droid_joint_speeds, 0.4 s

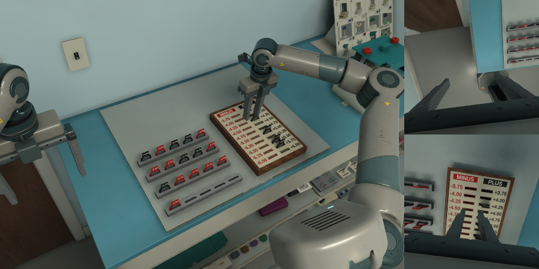R joints 114 50 -107 93 -75 91 -139, 627 -358 101, 0 0 -100, -1 -100 0, 36. L joints 151 45 -122 97 -49 101 -136, 501 318 328, 0 0 -100, 0 -100 0, 128. Torso joints 618. Base. Camera 21 271 917, 55 -38 -74, -52 -85 5

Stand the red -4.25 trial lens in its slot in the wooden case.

[0.03, -0.25, 0.06, 0.39, 0.10, -0.12, 0.62, 0.72, 0.00, 0.00, 0.00, 0.00, 0.00, 0.00, 0.00, 0.00, 0.001, 0.000, 0.000, 0.000]
